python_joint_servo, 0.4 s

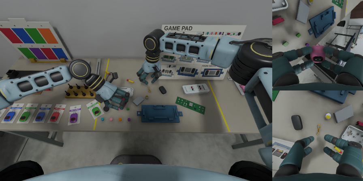R joints 91 19 -103 75 99 -81 -53, 514 -70 840, -9 0 -100, -30 95 3, 24, tips 6 -17 137, 19 23 119, -19 23 119, -19 -23 119. L joints 66 55 -80 118 113 -63 116, 341 49 877, -30 -64 -71, -30 -64 71, 22, tips 18 19 107, 19 -19 107, -19 -17 106, -19 17 106. Torso joints 637. Base. Head 0 56. Camera 125 1 1325, 56 0 -83, 0 -100 0
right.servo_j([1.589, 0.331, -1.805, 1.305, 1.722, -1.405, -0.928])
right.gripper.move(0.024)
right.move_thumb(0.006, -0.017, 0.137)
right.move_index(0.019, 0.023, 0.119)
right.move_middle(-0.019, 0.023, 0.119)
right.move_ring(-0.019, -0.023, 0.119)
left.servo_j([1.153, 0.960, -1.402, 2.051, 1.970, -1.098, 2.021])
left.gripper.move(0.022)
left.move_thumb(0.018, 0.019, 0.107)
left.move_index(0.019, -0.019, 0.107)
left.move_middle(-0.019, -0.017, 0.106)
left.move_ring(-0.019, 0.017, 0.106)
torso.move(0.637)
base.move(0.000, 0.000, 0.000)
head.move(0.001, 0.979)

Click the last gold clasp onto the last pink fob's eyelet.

right.gripper.move(0.112)
right.move_thumb(0.018, -0.066, 0.131)
right.move_index(0.019, 0.067, 0.131)
right.move_middle(-0.019, 0.067, 0.131)
right.move_ring(-0.019, -0.066, 0.131)
left.gripper.move(0.007)
left.move_thumb(0.018, 0.009, 0.099)
left.move_index(0.019, -0.002, 0.094)
left.move_middle(-0.019, -0.002, 0.095)
left.move_ring(-0.019, 0.003, 0.095)
head.move(-0.001, 0.977)
